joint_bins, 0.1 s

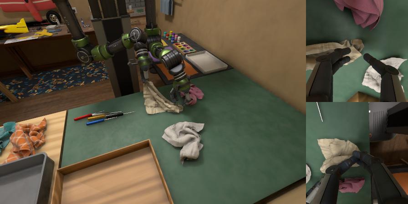R joints -61 -1 114 -35 -92 -125, 327 95 123, 0 0 -100, -100 3 0, 0, tips 0 -4 144, 12 -2 146, -12 5 147. L joints -4 -2 106 -21 -70 -147, 512 230 68, 1 0 -100, 88 47 1, 30, tips 0 24 145, 12 -23 147, -12 -23 146. Torso joints 658. Base. Camera 985 -63 600, -69 21 -70, 32 95 -4

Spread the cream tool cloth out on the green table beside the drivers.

128 128 130 128 127 127 0 128 128 128 128 128 128 128 128 128 128 128 128 128 128 128 61 128 128 128 128 128 128 128 128 128 128 128 128 128
